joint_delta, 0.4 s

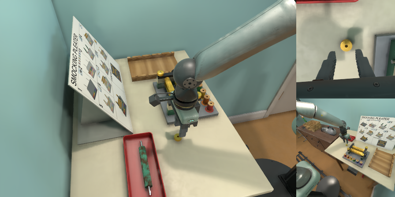R joints 3 35 -10 96 8 49 -17, 575 -103 65, 0 0 -100, 1 -100 0, 35. Torso joints 457. Camera 761 275 612, -15 -69 -71, -98 22 -1

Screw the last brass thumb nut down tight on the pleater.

R502512502503503484500500
